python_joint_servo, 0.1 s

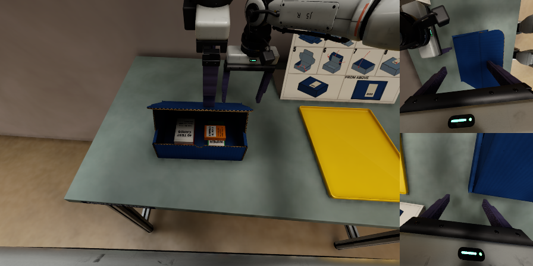R joints 98 12 -116 54 -69 76 38, 598 -121 74, 0 0 -100, 0 100 0, 102. L joints 109 9 -92 80 100 -91 -19, 493 -10 231, 15 -1 -99, -99 1 -15, 125. Torso joints 386. Base. Head 2 54. Camera 143 1 496, 59 2 -81, 3 -100 0
right.servo_j([1.718, 0.204, -2.018, 0.940, -1.197, 1.327, 0.657])
right.gripper.move(0.102)
left.servo_j([1.894, 0.159, -1.600, 1.404, 1.744, -1.590, -0.333])
left.gripper.move(0.125)
torso.move(0.386)
base.move(0.000, 0.000, 0.000)
head.move(0.028, 0.940)

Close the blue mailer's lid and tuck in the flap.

right.servo_j([1.697, 0.101, -2.008, 0.898, -1.198, 1.325, 0.723])
left.servo_j([1.860, 0.197, -1.622, 1.564, 1.693, -1.537, -0.217])
head.move(0.029, 0.937)
